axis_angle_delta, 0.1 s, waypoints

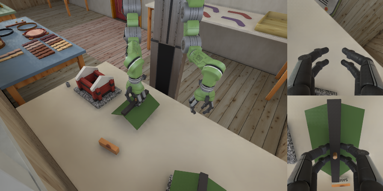R 483 78 105, 0 0 -100, 7 100 0, 19, tips 18 -18 146, 18 18 146, -18 17 146, -18 -18 146. L 365 398 111, 0 0 -100, -49 87 0, 33, tips 19 25 146, 18 -24 147, -18 -25 147, -18 25 146. Base. Camera 993 434 756, -61 -37 -70, -52 86 0

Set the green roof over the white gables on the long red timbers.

right position: 0.0 -1.2 4.8; rotation: -0.50 0.66 -0.57 0.2; gripper: 0.5; thumb: 0.0 1.9 -0.8; index: 0.0 -2.7 -1.3; middle: 0.0 -2.8 -1.4; ring: 0.0 2.6 -1.3
left position: 0.0 0.0 0.0; rotation: 0.89 -0.46 0.01 0.1; gripper: 3.3; thumb: 0.0 0.0 0.0; index: 0.0 0.0 0.0; middle: 0.0 0.0 0.0; ring: 0.0 -0.1 0.0
base: 0.0 0.0 0.0
